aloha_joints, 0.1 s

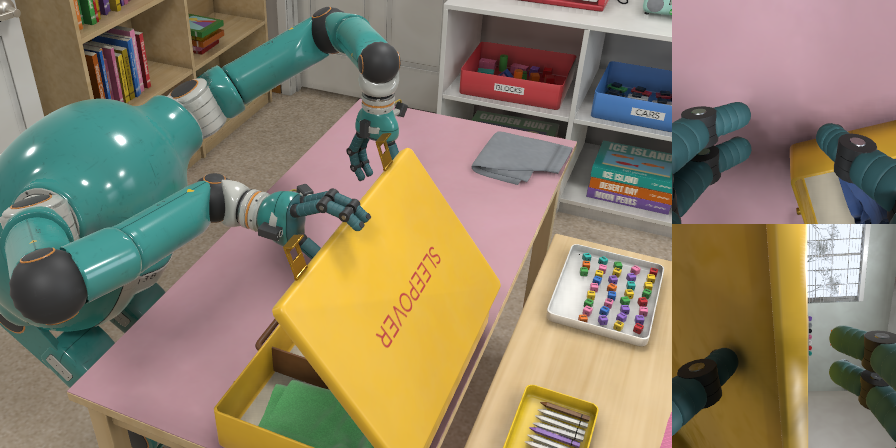R joints 139 75 -87 132 21 -85 98, 619 -148 316, 100 -2 -4, 4 0 100, 54, tips 0 -36 146, 12 35 147, -12 35 147. L joints 142 80 -86 102 -66 97 34, 503 229 179, -1 -1 -100, 94 -34 -1, 39, tips 0 28 146, 12 -28 147, -12 -27 146. Torso joints 293. Base. Camera 972 -975 978, -34 74 -58, 91 41 -1
[2.479, 1.390, -1.502, 1.782, -1.156, 1.702, 0.592, 0.31, 0.000, 0.028, 0.146, 0.012, -0.028, 0.147, -0.012, -0.027, 0.146, 2.430, 1.315, -1.525, 2.303, 0.370, -1.490, 1.702, 0.43, 0.000, -0.036, 0.146, 0.012, 0.035, 0.147, -0.012, 0.035, 0.147, 0.293, 0.000, 0.000, 0.000]

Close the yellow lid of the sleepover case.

[2.477, 1.391, -1.503, 1.783, -1.157, 1.700, 0.593, 0.30, 0.000, 0.029, 0.146, 0.012, -0.027, 0.147, -0.012, -0.028, 0.146, 2.473, 1.327, -1.534, 2.332, 0.465, -1.500, 1.702, 0.43, 0.000, -0.036, 0.146, 0.012, 0.035, 0.147, -0.012, 0.035, 0.147, 0.294, 0.000, 0.000, 0.000]
